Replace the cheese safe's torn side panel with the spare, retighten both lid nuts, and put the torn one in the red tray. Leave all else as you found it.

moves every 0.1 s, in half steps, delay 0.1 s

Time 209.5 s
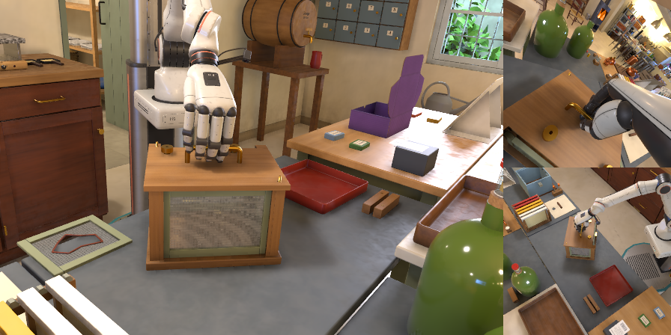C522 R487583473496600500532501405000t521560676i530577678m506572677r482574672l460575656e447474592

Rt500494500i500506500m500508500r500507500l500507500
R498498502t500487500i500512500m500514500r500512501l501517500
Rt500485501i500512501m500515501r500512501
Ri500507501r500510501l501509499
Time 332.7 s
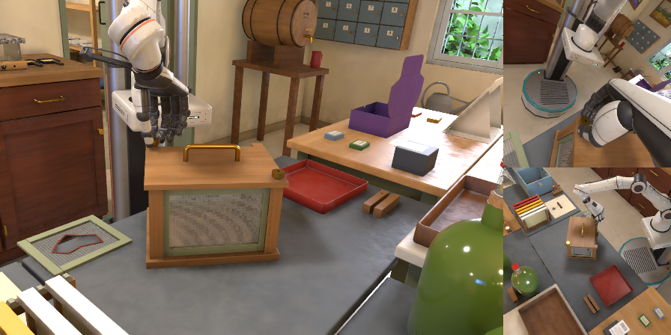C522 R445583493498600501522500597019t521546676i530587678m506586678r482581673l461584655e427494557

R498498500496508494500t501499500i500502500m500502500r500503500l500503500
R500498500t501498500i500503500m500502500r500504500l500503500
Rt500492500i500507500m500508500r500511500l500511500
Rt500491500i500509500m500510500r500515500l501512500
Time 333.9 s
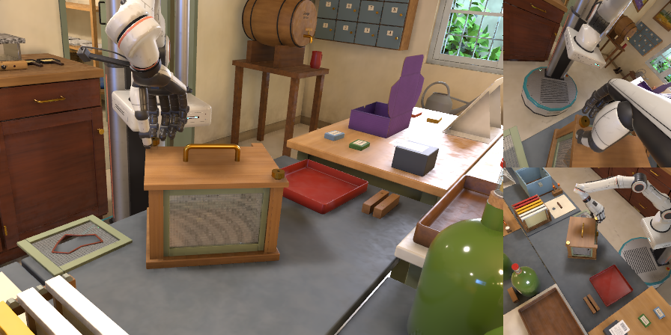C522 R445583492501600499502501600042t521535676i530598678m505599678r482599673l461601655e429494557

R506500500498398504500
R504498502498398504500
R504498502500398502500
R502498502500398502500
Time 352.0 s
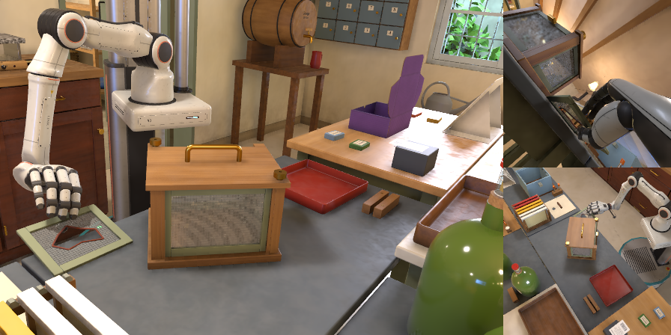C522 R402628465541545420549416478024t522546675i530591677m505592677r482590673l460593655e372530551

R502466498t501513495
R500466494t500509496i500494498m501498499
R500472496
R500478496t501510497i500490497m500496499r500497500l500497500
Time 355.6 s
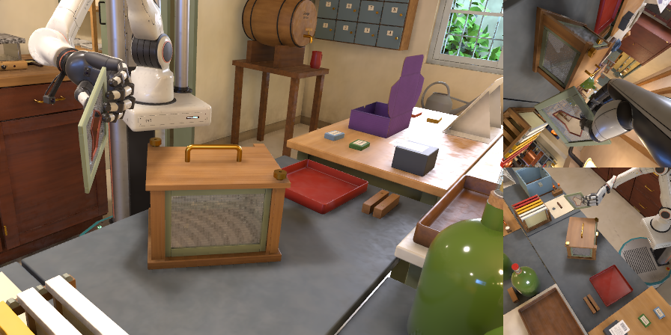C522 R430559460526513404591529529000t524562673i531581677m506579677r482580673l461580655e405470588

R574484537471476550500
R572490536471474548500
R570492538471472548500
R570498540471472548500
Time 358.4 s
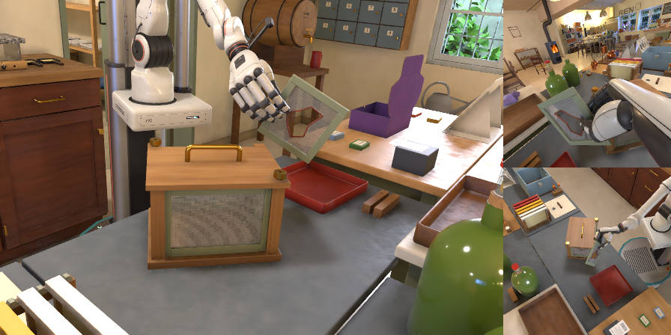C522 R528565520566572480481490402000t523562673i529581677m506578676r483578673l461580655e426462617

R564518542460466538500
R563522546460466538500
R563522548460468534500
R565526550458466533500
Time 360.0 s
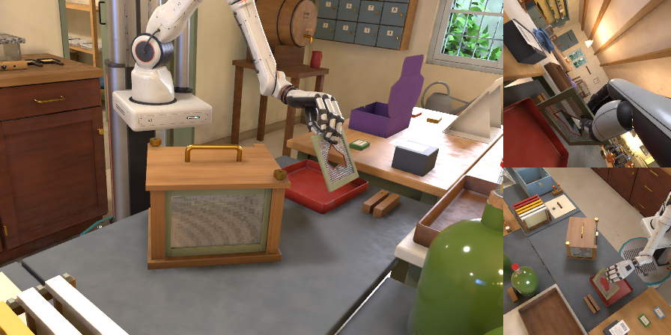C522 R567595552526572436575443466000t523562673i529581677m506579676r482579673l461580655e468479613

hold
hold
Ri499481492m500493497r500500501
R494496500
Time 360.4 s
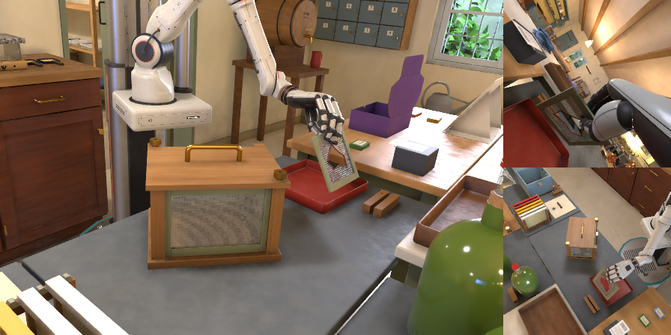C522 R567595552527572436575443466000t523562673i529581677m506579676r482579674l461580655e468479613

Rr500501501
Rm501493496r500503501
Rt501518493i499482493m501495498r501497498
hold
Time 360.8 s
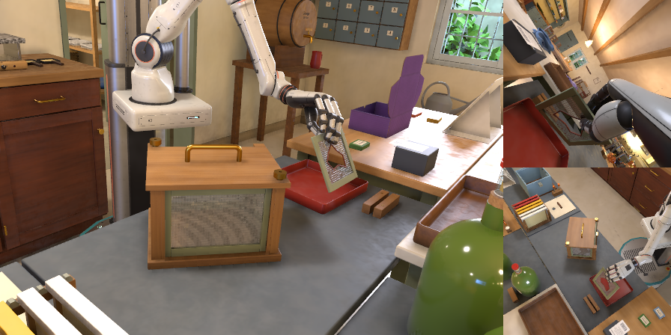C522 R567595552527573437575443466000t523562673i529581677m506579677r481581675l461580655e468479613

Rr501495497
R498502500502500500500t501519492i500481492m500494497r500497499
R498510500504502502500
R500522498506504502500
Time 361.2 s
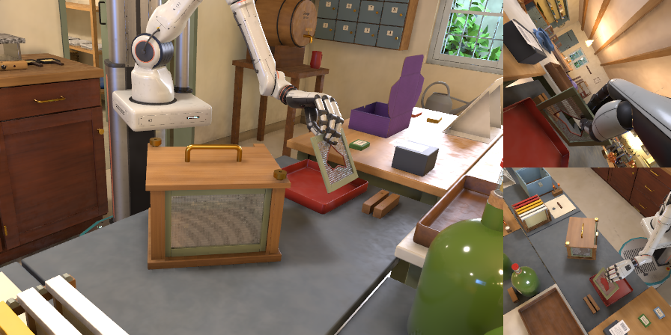C522 R567595552526573437575443465000t523562674i529581677m506579677r482578673l461580655e468479613

R502532498508504502500r500499500
R500534500508502504500
R498530500
R498520500502500500500t501510496i499490496m500497498r500499500
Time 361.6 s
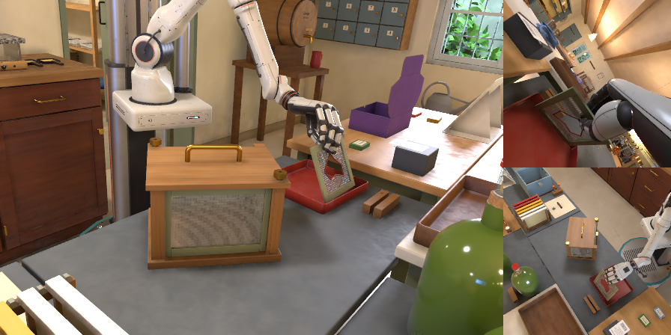C522 R567603552522577441576448461000t523562674i530580677m506579677r482579674l461580655e471481612

R498514502t501500500i500500501m500499500
R498506502t500499500i500501500m500501500r500501500l500501500
R498504502t500498500i500501500m500502500r500502500l500502500
R498502504t499500500i500499499m500500499r500501500l500501500
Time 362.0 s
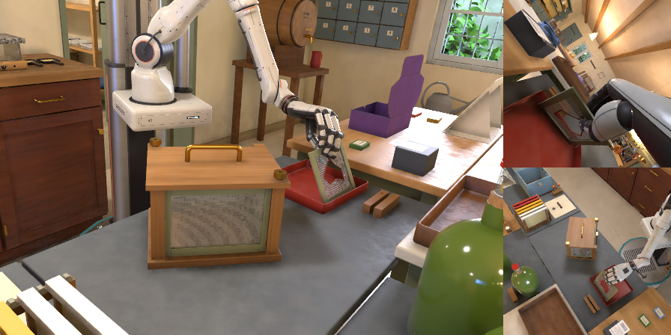C522 R567606552522578441576448460000t524560674i530583678m506580677r482579674l461580655e473483611

R496500506i500500499m500501500r500501500l500501500
R492500507t499492500i500507499m500507500r500508499l500509500
R489500509t499485502i500510500m500509501r501510499l499512500
R487500509t499488502i500506501m500505501l500508500
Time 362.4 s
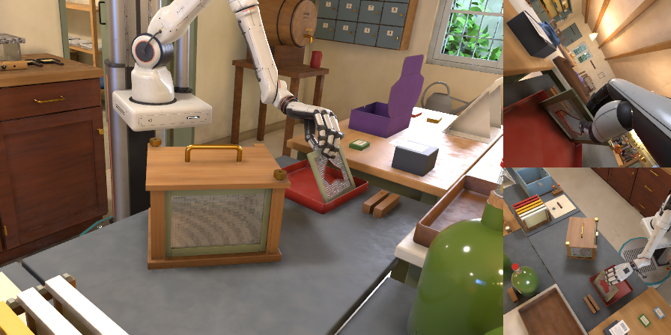C522 R566607553523578441576448460009t523555674i530586677m506584677r482584673l461587655e474484611

R485502511t499489502i500506501m500507501r500508500l501508500
R485504511t499490500i500506500m500508500r500508500l501508500
R485504511t499492500i500504500
R485508509t500497500i500501500m500502500r500502499l500502500
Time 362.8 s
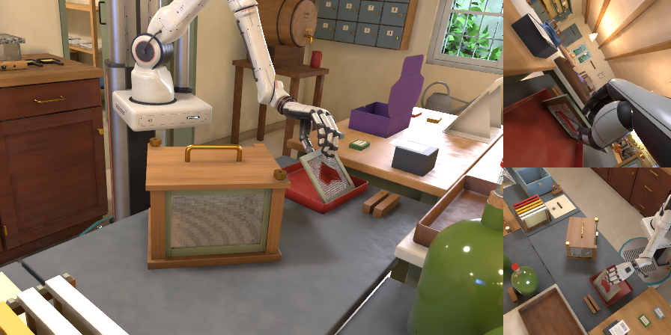C522 R564608556523578441576448460034t521539676i530595678m506594678r482596673l461598655e473483612

R487514509t500495500i500504500m500505500r500505499l500505500
R487520509t500494500i500506500m500507500r500506500l500506500
R487524509m500506500
R489528509i500503500
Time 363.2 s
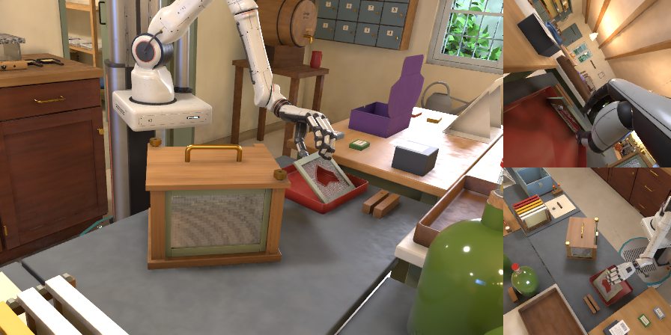C522 R561612558523578441576448460047t521532676i530600678m506601678r482601673l461604655e475484613

R487534509t500497500i500503500m500503500r500503500l500503500
R487540509i500503500r500503500
R487542509
R488538507
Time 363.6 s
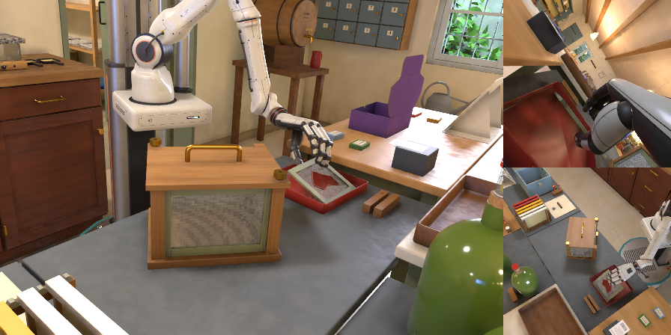C522 R559620560523578441576448460054t521529676i530604678m505604678r482605673l461607655e479489613

R488530507
R483522511
R477510517
R475500518
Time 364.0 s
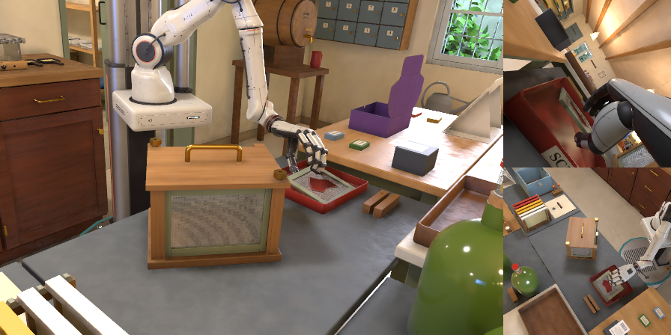C522 R556626562523578441576448460055t521529676i530605678m505605678r482605673l461608655e484494613

R477496517
R485496511
hold
R498498500
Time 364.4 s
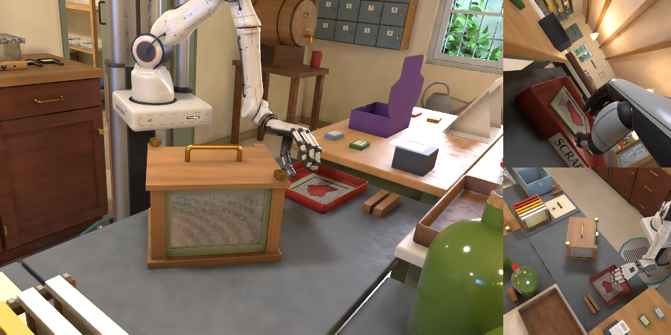C522 R553626565523578441576448460055t521529676i530605678m505605678r482605673l461608655e483493615

hold
hold
R496486502t500494500i500505500m500506500r500506500l500506500
R494470506t500492500i500507500m500508500r500508500l500508500
R487446509
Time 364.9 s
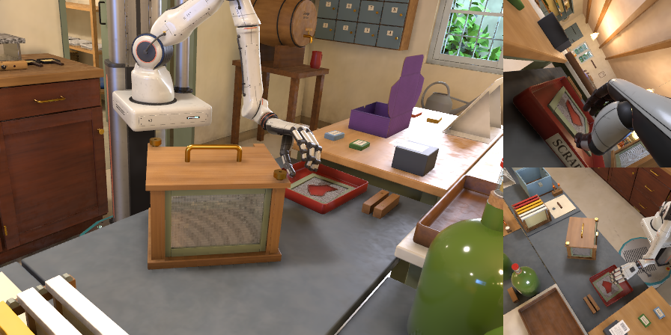C522 R552624565523578441576448460061t521526676i530607678m505608678r482609673l461611656e483492615

R481426513i500503500
R477410519
R471404522
R470408524
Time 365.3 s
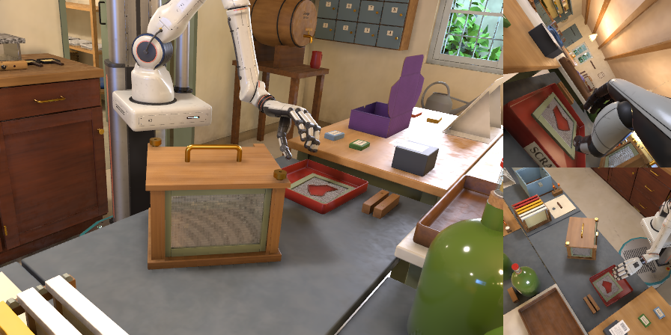C522 R548608568523578441576448460070t521521676i530612678m505613678r482613673l461615655e471480618

R473422522
R481446515
R488466507
R494484504
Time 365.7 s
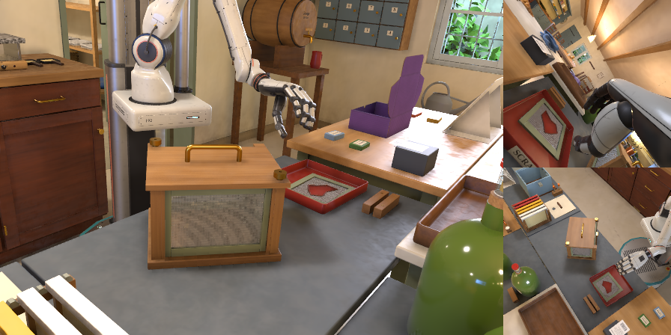C522 R543593572523578441575448460070t521521676i530612678m505613678r482613673l461615655e453469622

hold
hold
hold
hold
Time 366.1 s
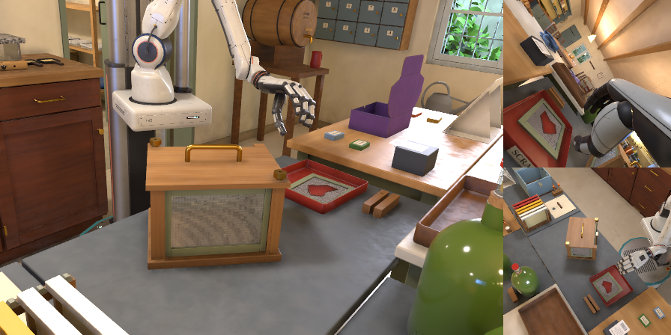C522 R543592573523578441576448460070t521521676i530612678m505613678r482613673l461615655e450468623

hold
hold
hold
hold
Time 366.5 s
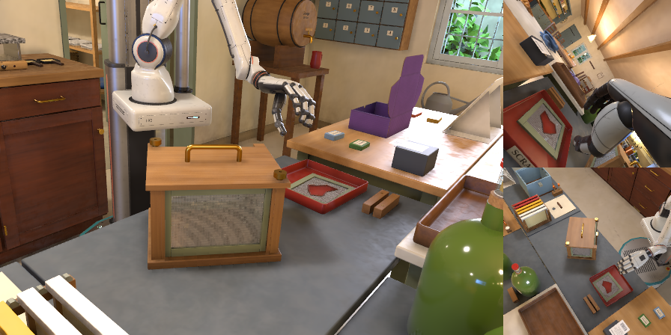C522 R543592573523578441576448460070t521521676i530612678m505613678r482613673l461615655e450468623

hold
hold
hold
hold
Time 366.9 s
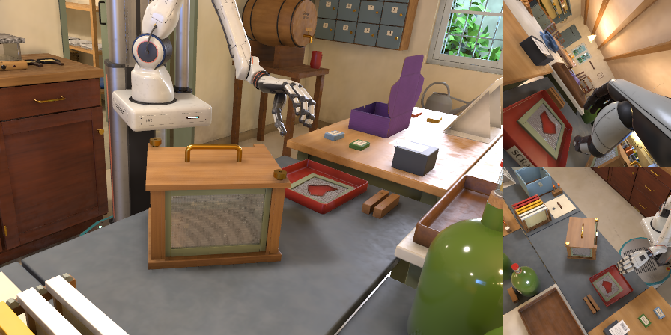C522 R543592573523578441576448460070t521521676i530612678m505613678r482613673l461615655e450468623

done
